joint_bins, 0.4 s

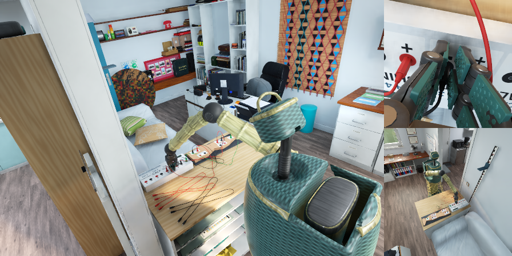R joints 123 -13 11 79 -25 -30 53, 922 -5 906, 32 -9 -94, 27 96 0, 11. Torso joints 650. Base. Camera -257 654 1954, 69 -54 -48, -66 -74 -13

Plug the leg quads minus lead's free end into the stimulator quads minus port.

129 127 127 128 128 128 128 0 128 128 128 128
